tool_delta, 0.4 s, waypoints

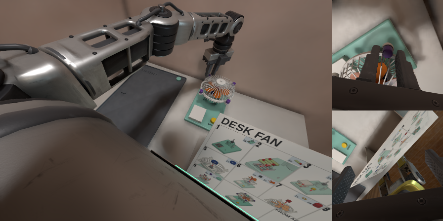R 380 56 28, 0 100 0, 38 0 -92, 110. L 222 368 459, 0 100 0, 96 0 28, 25. Base. Head 32 57. Camera 511, 0 84 54, 100 0 0

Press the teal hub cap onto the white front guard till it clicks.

R500500500 L538473471499512522519
